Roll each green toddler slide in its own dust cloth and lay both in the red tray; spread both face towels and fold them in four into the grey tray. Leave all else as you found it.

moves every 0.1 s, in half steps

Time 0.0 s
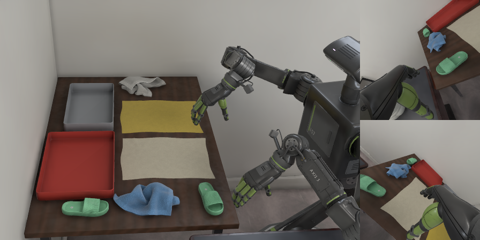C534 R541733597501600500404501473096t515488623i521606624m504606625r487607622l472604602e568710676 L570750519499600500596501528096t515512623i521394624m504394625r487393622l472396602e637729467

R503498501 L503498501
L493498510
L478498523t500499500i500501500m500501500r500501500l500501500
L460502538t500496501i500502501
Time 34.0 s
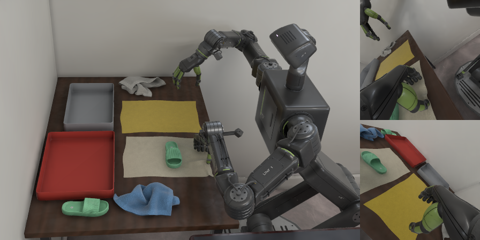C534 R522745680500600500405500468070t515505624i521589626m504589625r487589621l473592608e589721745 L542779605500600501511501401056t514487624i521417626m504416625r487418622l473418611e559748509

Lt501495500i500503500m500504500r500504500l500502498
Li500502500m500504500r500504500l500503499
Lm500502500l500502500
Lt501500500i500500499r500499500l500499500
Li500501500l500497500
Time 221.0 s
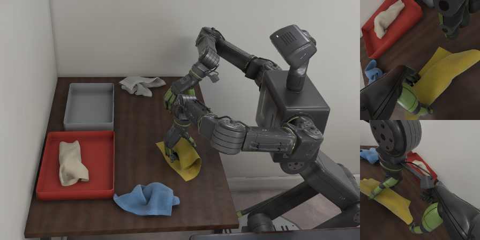C534 R514743629499600499406498465070t515505624i521589625m504589625r487589622l473588610e543706714 L517770597547588505587452511061t518504624i521426626m504429626r488434622l472410609e547701527

R506496499500498504500 L497498499504502476500e492514510
R506498499498498505500 L497498499503502477500
R506498499498500505500 L497498499503502477500
R506498499498500505500 L497498499504502476500
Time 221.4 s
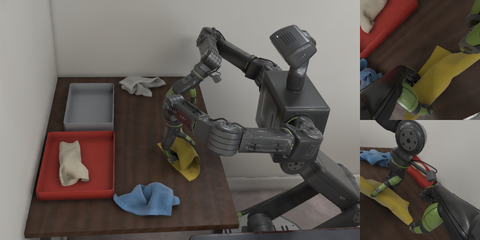C534 R515743629495600498407495464070t515505624i521589625m504589625r487589622l473588610e544707715 L516769597563577507577437509061t518504624i521426626m504429626r488434622l472410609e545704530

R505498497498498505500 L499500498504500474500
R505498497 L499500498502500475500
R505498497499500503500 L497500499503500477500
R506498499498500505500 L500500500503500477500
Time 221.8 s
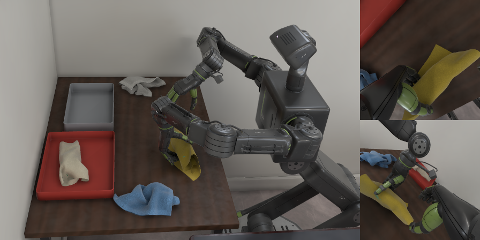C534 R515743629492600497407492464070t515505624i521589625m504589625r487589622l473588610e544707716 L516769597577564508563423507061t518504624i521426626m504429626r488434622l472410609e542709534

R506498499498500505500 L500500500504500476500
R505498497498500505500 L499500498504500476500
R505498497498500505500 L499500498502500475500
R505498497498500505500 L499500498502500475500
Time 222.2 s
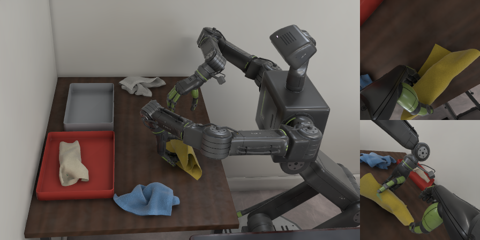C534 R516743629488599495408487464070t515505624i521589625m504589625r487589622l473588610e545707716 L516769597587548510548412506061t518503624i521426626m504429626r488434622l472410609e540715539

L502502499503500477500
R505498497500500504500 L502502499503500477500
R505498497498500505500 L501502497503500477500
L501500497502500481500
